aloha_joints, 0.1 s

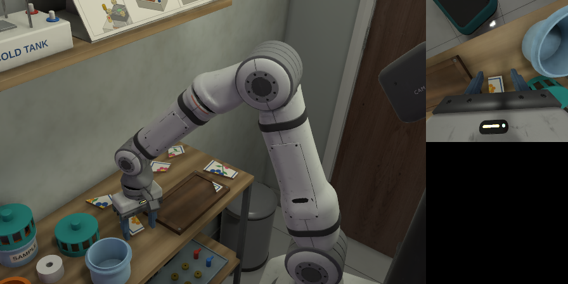R joints -1 16 122 1 41 -150, 483 5 863, 1 1 -100, 50 86 1, 61. Torso joints 393. Camera 61 656 1643, 29 -78 -56, -93 -37 5
[-0.009, 0.282, 2.133, 0.009, 0.719, -2.610, 0.56, 0.393]

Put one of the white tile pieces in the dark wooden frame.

[0.042, 0.334, 2.038, 0.009, 0.764, -2.660, 0.56, 0.393]
